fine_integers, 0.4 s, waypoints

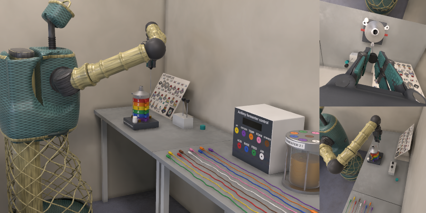R 672 -66 408, -1 1 -100, 16 99 1, 22. Base. Camera -618 -2487 780, 48 85 -23, 87 -49 2
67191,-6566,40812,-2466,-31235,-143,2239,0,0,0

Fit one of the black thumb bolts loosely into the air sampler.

67154,-6562,30556,-2460,-31244,-142,1430,19,2,-1
